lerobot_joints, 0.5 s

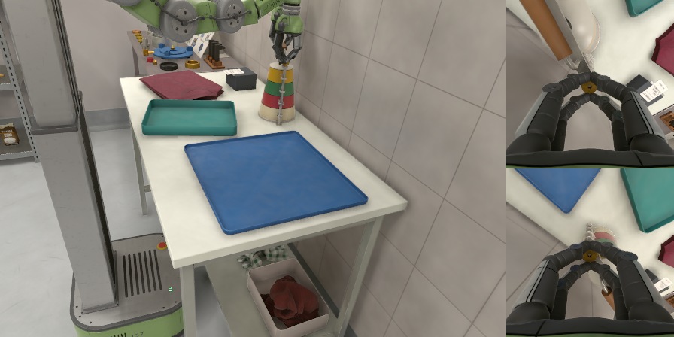R joints -25 54 25 33 121 146 10, 632 58 259, 0 0 -100, -72 69 0, 0, tips 19 -5 146, 18 6 146, -18 6 147, -18 -4 146. L joints 3 61 5 51 111 158 64, 687 233 259, 0 0 -100, -72 70 0, 0, tips 19 5 146, 18 -5 147, -18 -5 146, -18 6 147. Torso joints 792. Base. Camera 73 -1109 602, 31 79 -53, 94 -33 6
{"right_j1.pos": -24.9, "right_j2.pos": 54.0, "right_j3.pos": 24.8, "right_j4.pos": 33.2, "right_j5.pos": 121.4, "right_j6.pos": 146.1, "right_j7.pos": 10.2, "right_grip.pos": 0, "right_thumb_x.pos": 18.7, "right_thumb_y.pos": -4.8, "right_thumb_z.pos": 146.2, "right_index_x.pos": 18.4, "right_index_y.pos": 5.7, "right_index_z.pos": 146.3, "right_middle_x.pos": -18.4, "right_middle_y.pos": 5.9, "right_middle_z.pos": 147.0, "right_ring_x.pos": -18.4, "right_ring_y.pos": -4.4, "right_ring_z.pos": 145.8, "left_j1.pos": 3.3, "left_j2.pos": 60.7, "left_j3.pos": 4.5, "left_j4.pos": 51.4, "left_j5.pos": 111.4, "left_j6.pos": 158.0, "left_j7.pos": 63.7, "left_grip.pos": 0, "left_thumb_x.pos": 18.7, "left_thumb_y.pos": 5.2, "left_thumb_z.pos": 146.2, "left_index_x.pos": 18.4, "left_index_y.pos": -5.2, "left_index_z.pos": 146.7, "left_middle_x.pos": -18.4, "left_middle_y.pos": -4.8, "left_middle_z.pos": 146.5, "left_ring_x.pos": -18.4, "left_ring_y.pos": 5.6, "left_ring_z.pos": 146.9, "t1.pos": 792.1, "forward.pos": 0.0, "left.pos": 0.0, "turn_left.pos": 0.0}

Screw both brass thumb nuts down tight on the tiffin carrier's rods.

{"right_j1.pos": -24.9, "right_j2.pos": 52.9, "right_j3.pos": 32.9, "right_j4.pos": 23.0, "right_j5.pos": 126.0, "right_j6.pos": 139.8, "right_j7.pos": -36.9, "right_grip.pos": 0, "right_thumb_x.pos": 18.6, "right_thumb_y.pos": 6.1, "right_thumb_z.pos": 141.3, "right_index_x.pos": 18.4, "right_index_y.pos": -10.1, "right_index_z.pos": 138.4, "right_middle_x.pos": -18.4, "right_middle_y.pos": -11.8, "right_middle_z.pos": 138.8, "right_ring_x.pos": -18.4, "right_ring_y.pos": 10.9, "right_ring_z.pos": 138.8, "left_j1.pos": 3.2, "left_j2.pos": 64.3, "left_j3.pos": -2.9, "left_j4.pos": 56.1, "left_j5.pos": 108.1, "left_j6.pos": 161.4, "left_j7.pos": 112.5, "left_grip.pos": 0, "left_thumb_x.pos": 18.7, "left_thumb_y.pos": -7.6, "left_thumb_z.pos": 139.7, "left_index_x.pos": 18.4, "left_index_y.pos": 15.1, "left_index_z.pos": 136.2, "left_middle_x.pos": -18.4, "left_middle_y.pos": 15.2, "left_middle_z.pos": 136.0, "left_ring_x.pos": -18.4, "left_ring_y.pos": -15.2, "left_ring_z.pos": 136.1, "t1.pos": 792.2, "forward.pos": 0.0, "left.pos": 0.1, "turn_left.pos": 0.0}
